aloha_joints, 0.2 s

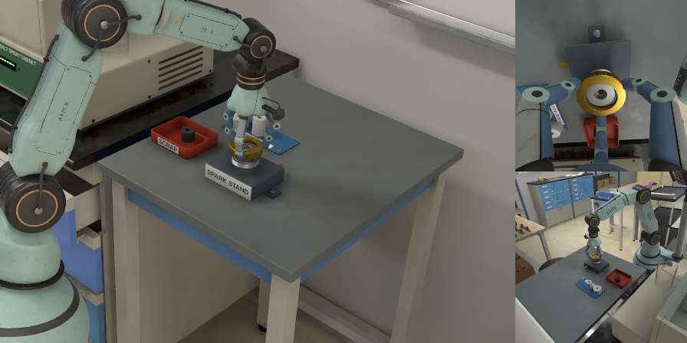R joints 23 8 94 5 68 -168, 421 -170 93, 0 0 -100, -80 59 0, 68, tips 0 -41 146, 36 21 146, -37 22 146. Torso joints 163. Base. Camera -867 -1190 1058, 67 51 -53, 64 -77 6
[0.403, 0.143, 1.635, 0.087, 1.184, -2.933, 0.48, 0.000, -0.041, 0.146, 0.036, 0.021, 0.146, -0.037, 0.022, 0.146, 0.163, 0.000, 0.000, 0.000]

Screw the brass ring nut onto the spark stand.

[0.402, 0.150, 1.652, 0.088, 1.161, -2.934, 0.37, 0.000, -0.025, 0.142, 0.015, 0.009, 0.139, -0.016, 0.009, 0.140, 0.163, 0.000, 0.000, 0.000]
